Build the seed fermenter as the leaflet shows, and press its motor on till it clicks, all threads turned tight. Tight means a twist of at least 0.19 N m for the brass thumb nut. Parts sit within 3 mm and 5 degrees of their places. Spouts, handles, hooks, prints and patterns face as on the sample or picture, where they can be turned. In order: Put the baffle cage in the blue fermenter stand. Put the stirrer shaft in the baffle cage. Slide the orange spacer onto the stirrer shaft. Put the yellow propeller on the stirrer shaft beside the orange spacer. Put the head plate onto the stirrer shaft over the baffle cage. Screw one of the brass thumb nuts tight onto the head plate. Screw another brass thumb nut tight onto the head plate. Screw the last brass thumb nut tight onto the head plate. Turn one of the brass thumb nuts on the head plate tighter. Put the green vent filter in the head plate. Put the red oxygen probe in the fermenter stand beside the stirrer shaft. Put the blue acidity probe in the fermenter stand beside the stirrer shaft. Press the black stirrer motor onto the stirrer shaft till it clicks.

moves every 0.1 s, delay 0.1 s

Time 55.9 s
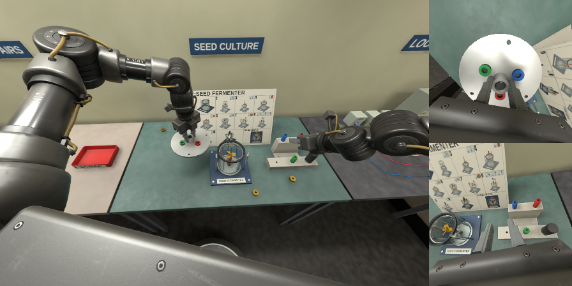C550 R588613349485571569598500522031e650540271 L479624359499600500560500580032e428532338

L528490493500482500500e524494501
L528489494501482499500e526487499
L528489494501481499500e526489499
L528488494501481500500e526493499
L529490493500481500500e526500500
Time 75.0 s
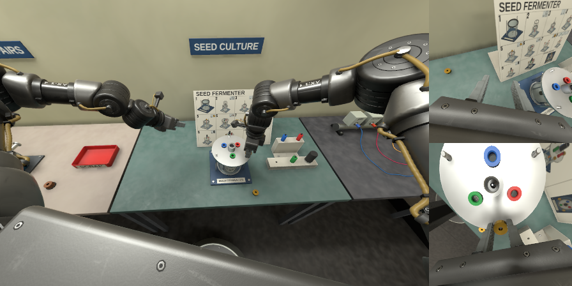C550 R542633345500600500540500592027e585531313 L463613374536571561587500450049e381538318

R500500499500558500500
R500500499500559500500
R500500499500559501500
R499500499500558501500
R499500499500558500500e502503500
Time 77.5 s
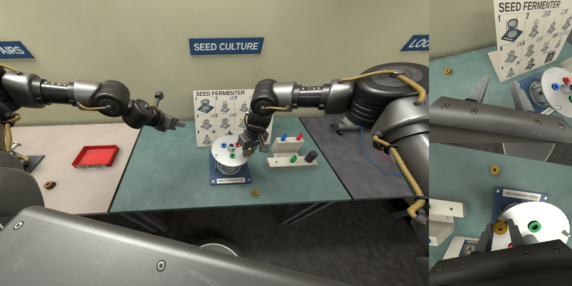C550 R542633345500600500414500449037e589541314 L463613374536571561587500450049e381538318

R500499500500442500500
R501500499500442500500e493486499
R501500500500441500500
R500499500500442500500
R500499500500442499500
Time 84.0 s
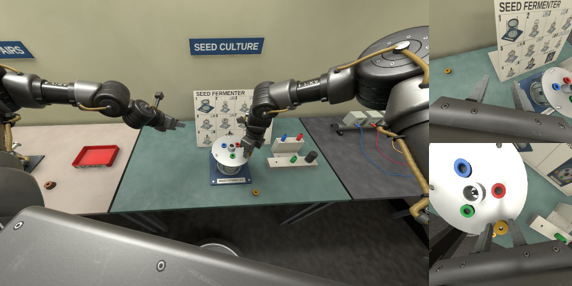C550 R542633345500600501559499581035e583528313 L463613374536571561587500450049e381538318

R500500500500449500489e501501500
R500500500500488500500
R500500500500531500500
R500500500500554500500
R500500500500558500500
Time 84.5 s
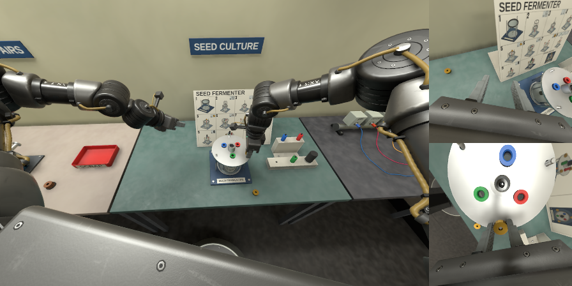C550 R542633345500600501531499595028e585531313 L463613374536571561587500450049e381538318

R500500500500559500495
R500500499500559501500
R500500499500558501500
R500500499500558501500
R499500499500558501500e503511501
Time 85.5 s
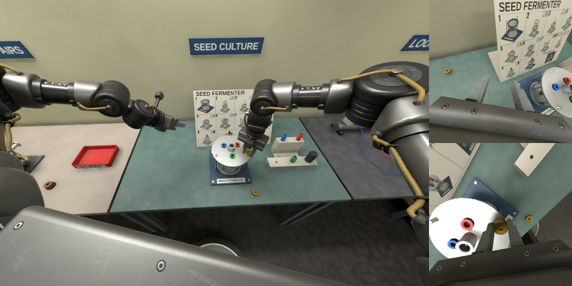C550 R543633345501600500567500426028e589541314 L463613374536571561587500450049e381538318

R498500499501558501500e500500500
R498500500501558501500e500500500
R498500500501558501500e501501500
R498500500501558501500e500500500
R498500500501558501500e500501500
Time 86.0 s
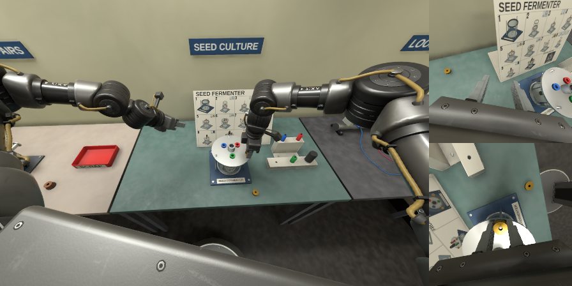C550 R543634345501600500480500402028e589541314 L463613374536571561587500450049e381538318

R498500501501558501500e502498499
R498500501501559501500e501499500 Le500497499
R498500501501554500500
R499500501501535500500
hold
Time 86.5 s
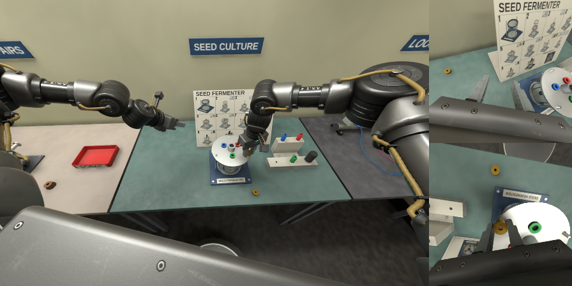C550 R542634345500600500406500465028e589541315 L463613374536571561587500450049e381537318

R499500501501502500500
hold
R499500501501496500510
R499500501501477500507
R499500501501457500500
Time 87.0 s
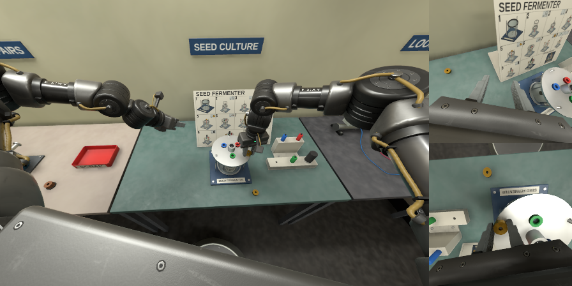C550 R542634345500600500404500473037e590542314 L463613374536571561587500450049e381537318

R500500500501446500500e495485499
R500499500500444500500
R500499499500443499500
R500500500500444499500
R500500500500444500500e493487499
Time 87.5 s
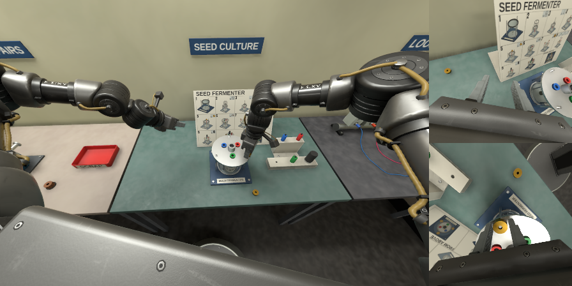C550 R542633345500600500458500409035e587536314 L463613374536571561587500450049e381537318

R500500500500445500500
R501499500500444500500
R501499499500444500500e492486498
R500499500500443500500e495489498
R500500500500443500500
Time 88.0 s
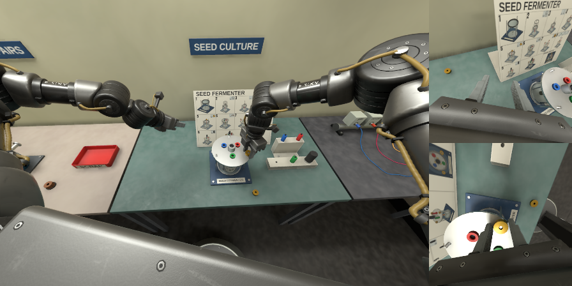C550 R542633345500600500562500421035e583529313 L463613374536571561587500450049e381537318

R500500500500444500500e501501500
R500500500501443500500e502502500
R500500500500444500500e503502500
R501500500500443499500
R500500500500444499500e499499500
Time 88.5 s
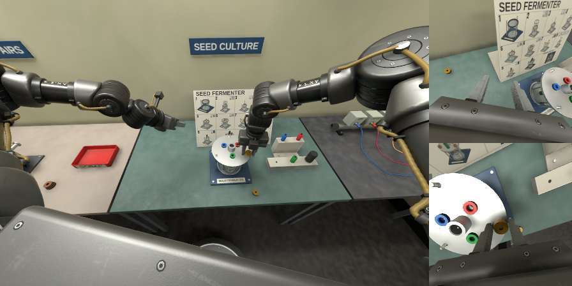C550 R542633345500600500599500511035e582528313 L463613374536571561587500450049e381537318

R499500500500444500500e503502500
R500500500500444500500e502501500
R501500500500444500500e500500500
R501500499500444500500e500497499
R500499500500451500489e503503500
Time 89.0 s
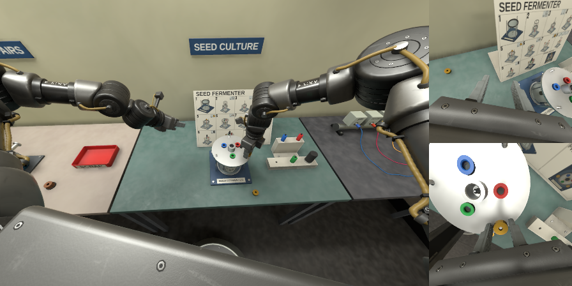C550 R542634345500600501554499584035e583529313 L463613374536571561587500450049e381537318

R499499500500489500500
R500500500500529500500
R500501500500552500500
R500500500500557500500
R500500499500556501495
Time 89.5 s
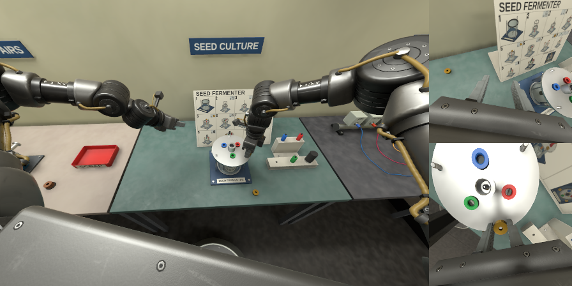C550 R542633345500600501562499579027e586534314 L463612374536571561587500450049e381537318

R500501499500556501500
R500501499500556501500
R500501499500556501500
R499501499500557501500e504513501
R499501499500556501500e502503500
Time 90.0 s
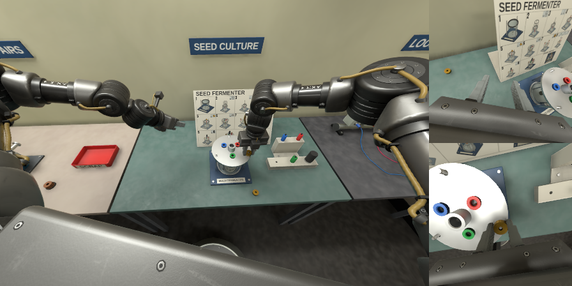C550 R542633345501600501600499500027e589539314 L463613374536571561587500450049e381537318

R499501499500556501500
R498500499500556501500e499498500
R498500499501557501500
R498501499501556501500e499498500
R498501499501556501500
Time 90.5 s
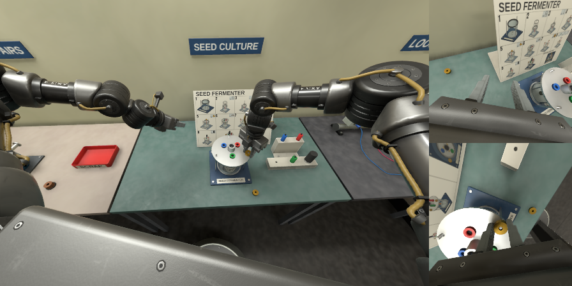C550 R543634345501600500554500416027e589541314 L463613374536571561587500450049e381537318

R498501500501556501500e500500500
R498501500501556501500e500501500
R498501500501556501500e499499500
R498500500501557501500e500501500
R498500501501556501500e501502500
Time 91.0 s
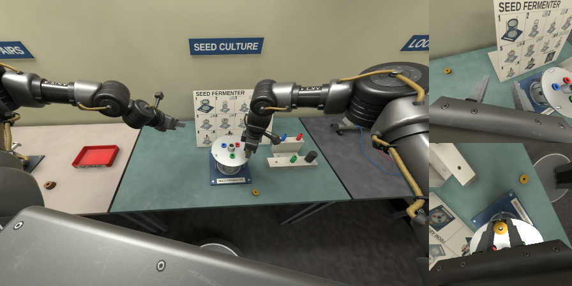C550 R543634345501600500458500409027e589541315 L463613374536571561587500450049e381537318

R498500501501555501500e500500500
R498500501501553501500
R498500501501534501500
R499500501501514500500
hold
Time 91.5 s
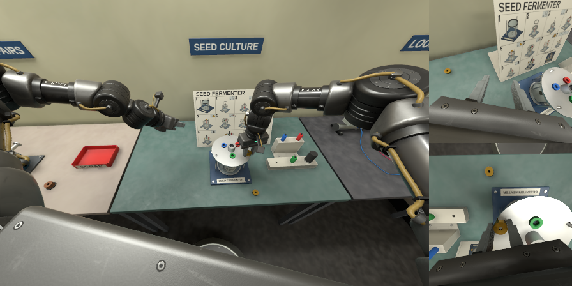C550 R543634345500600500403500476027e590542315 L463613374536571561587500450049e381537318

hold
R499500502501499500515
hold
hold
R500500500500500500500
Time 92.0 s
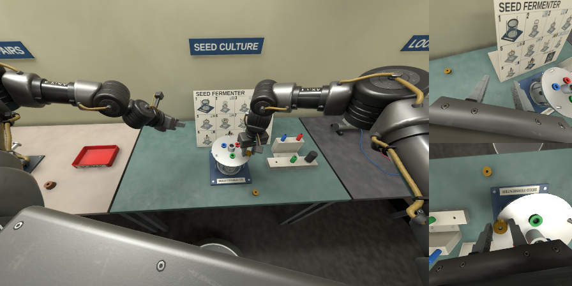C550 R542634345500600501403500477042e590542315 L463613374536571561587500450049e381537318

R500500499500496500500
R500500499500477500500e497494500
R500500500500456500500
R500500500500445500500
R500500500500444500500e494485499
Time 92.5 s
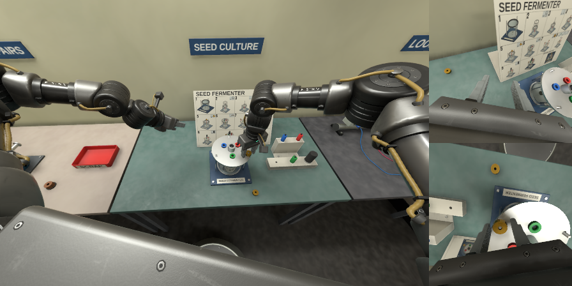C550 R542634345500600501420500440042e589540314 L463613374536571561587500450049e381538318

R500500500500443500500
R500499500500443500500
R500500499500443499500
R501500500500442499500e491484498
R501500500500443500500
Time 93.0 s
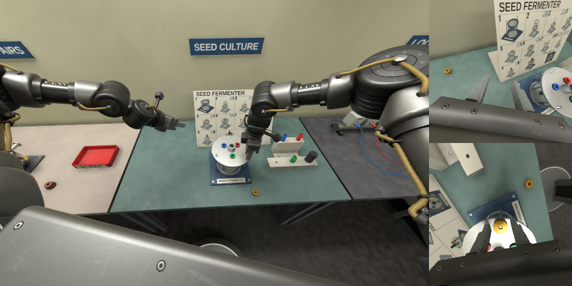C550 R542634345500600500499500400042e586534314 L463613374536571561587500450049e381538318

R500499500500442500500
R500499499500443500500e497494499
R500499499500447500500
R500493500500466500500
R500486500500486500514
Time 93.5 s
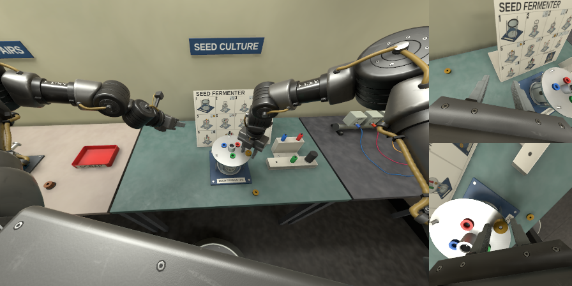C550 R542634345500600500584500446042e583528313 L463613374536571561587500450049e381537318

R502480496500495500500
R504479490500494500500
R508486477500490500500
R512498464500487500500
R516510455500485500500
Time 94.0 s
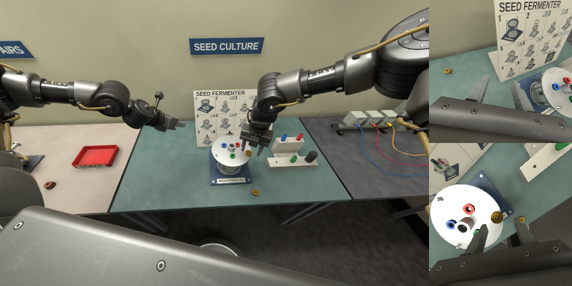C550 R544625341500600501593500464056e586520310 L463613374536571561587500450049e381537318

R517519453500484500500
R515531458499483500500e522524502
R511541466499483500500e521543507
R509551475499483500500e515554509
R506553484500483500500e511557507
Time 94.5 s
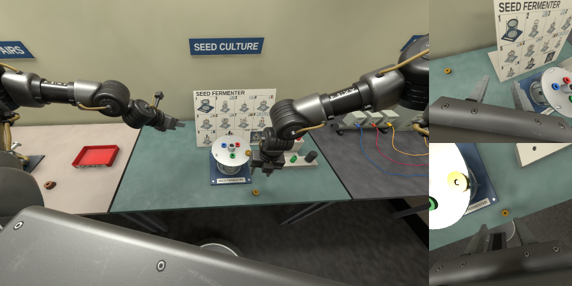C550 R551638319500600500600500493056e598529310 L463613374536571561587500450049e381537318

R504552491500484500500e508556504
R501545495500487500500e506550502
R501533498500492500500e504539499
R500522499e504527498
R500510500
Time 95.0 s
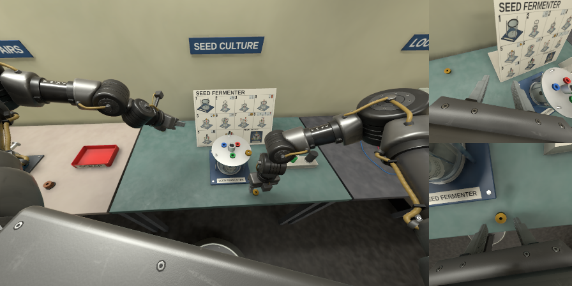C550 R553661314500600500598500518056e602556311 L463612374536571561587500450049e381536318

hold
hold
hold
hold
hold
R500504500500499500486
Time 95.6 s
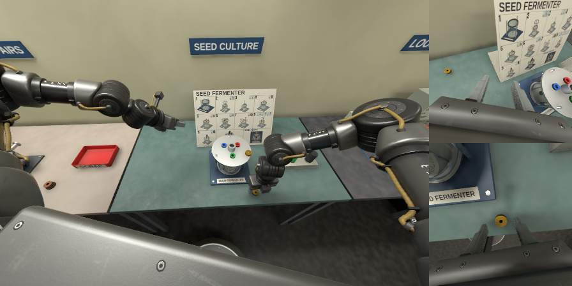C550 R553664314500600500598500518056e602558311 L463613374536571561587500450049e381537318

R500508500
R501512500
R501513501
R500513500
R500509500
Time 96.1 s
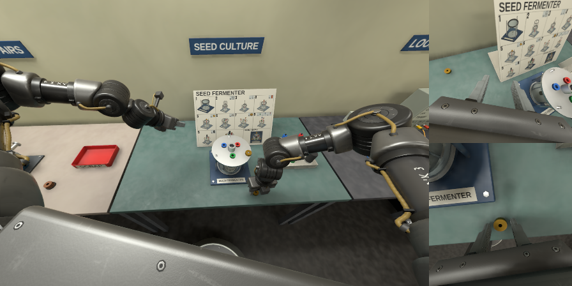C550 R554669315500600500598500519042e602561311 L463613374536571561587500450049e381537318

R500505500
hold
hold
R500500499501500499460
R500500500501500499460
R500500500500500500460
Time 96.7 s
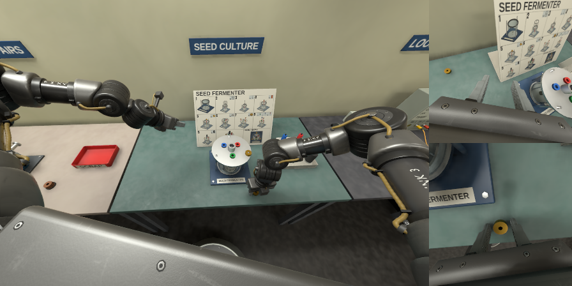C550 R554671315500600500598500519042e601563311 L463613374536571561587500450049e381537318

R500500500500500500462
hold
hold
R500499500
R500493500
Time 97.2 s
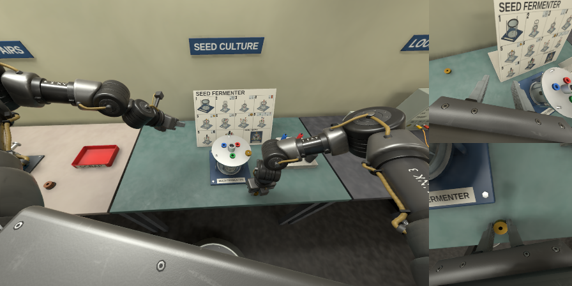C550 R553671315501600501598499519027e601563311 L463613374536571561587500450049e381537318

R500485500500499500500
R499472501500494500500
R497461502499489500500
R492452504499484500500
R486448507500482500500e490454502
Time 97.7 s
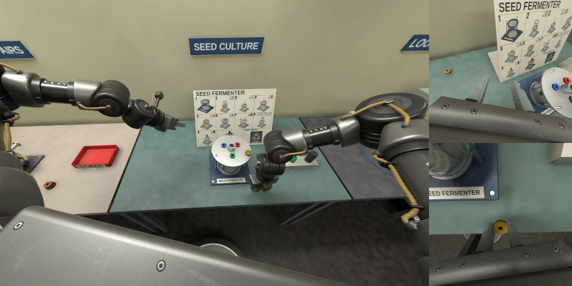C550 R553658315500600500596499529027e602555312 L463613374536571561587500450049e381537318

R480448512500481500500e483454502
R475452515499481500500e477460502
R469457519499481500500e472465502
R465463522500481500500
R460467525500482500500
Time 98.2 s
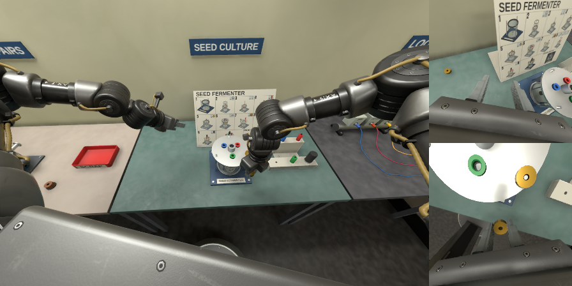C550 R538632324500600500578500563027e589531313 L463613374536571561587500450049e381537318

R458471526500483500500
R456476527500482500500
R455480527501481500500
R457487526501481500500
R461494524501481500500
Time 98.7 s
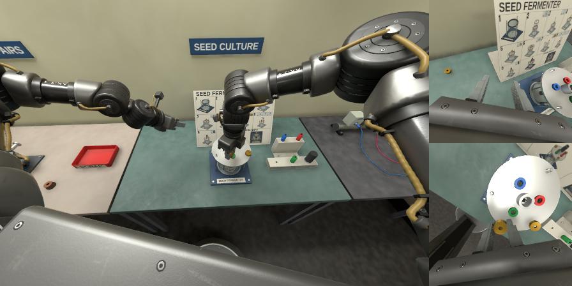C550 R518621336501600500557500582027e571524313 L463613374536571561587500450049e381537318

R470507518500482501500
R481517512500485500500
R491521506500490500500
R498517502
R501510500501499501500
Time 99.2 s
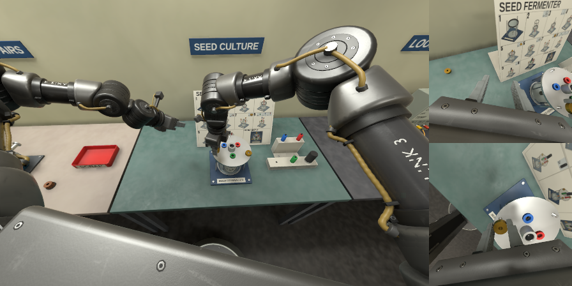C550 R506626343501600500534500594027e553528312 L463613374536571561587500450049e381537318

hold
hold
hold
R500502500
R500505500
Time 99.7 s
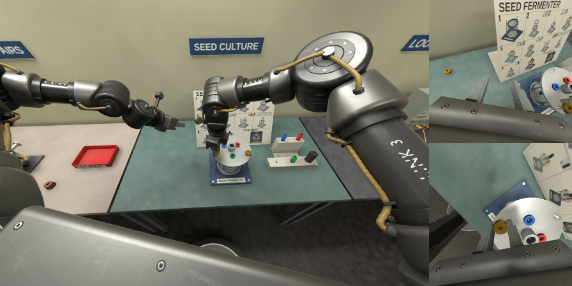C550 R506628343500600501533499594027e554530313 L463613374536571561587500450049e381537318

R500507500
R500507499
R500506499
R500505500
R500505500e499509502
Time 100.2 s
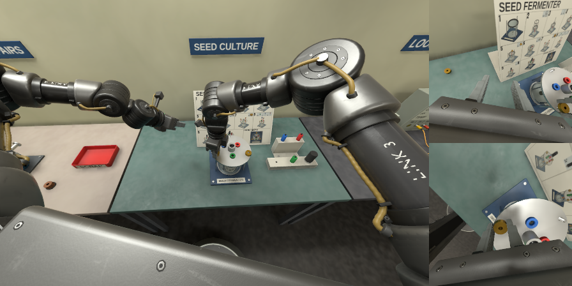C550 R506631343500600501534499594027e553533314 L463613374536571561587500450049e381537318

R500505500500503500500e500509502
R500503500500522500500e503513503
R500501500500542500500
R500501500500553500500
R500501500500556500500e503511502
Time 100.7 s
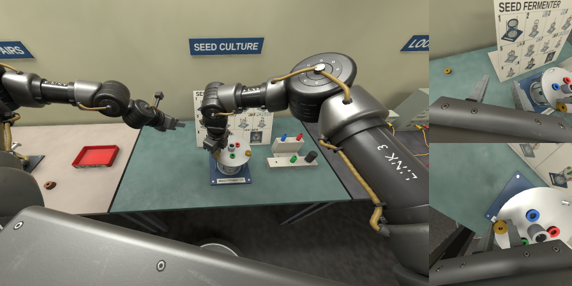C550 R506633343500600500567499574027e555538315 L463613374536571561587500450049e381537318

R499501500500556500500
R499501500500556500500
R499501500500555501500e502507501
R499501500500556500500e501500500
R499501500501555500500e500499500
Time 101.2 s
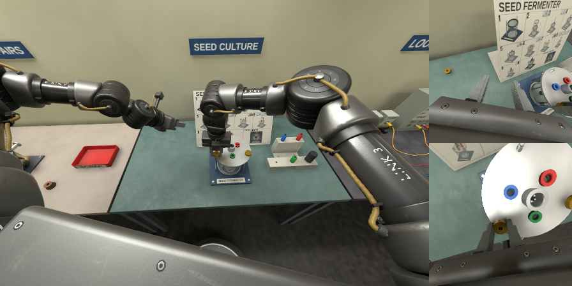C550 R506633343501600500597499474027e556543316 L463613374536571561587500450049e381537318

R499501500501555500500e500500500
R499501500501555500500e501499500
R499501500501555500500e500501500
R499501500501555500500e499501500
R499501500501556500500e500500500
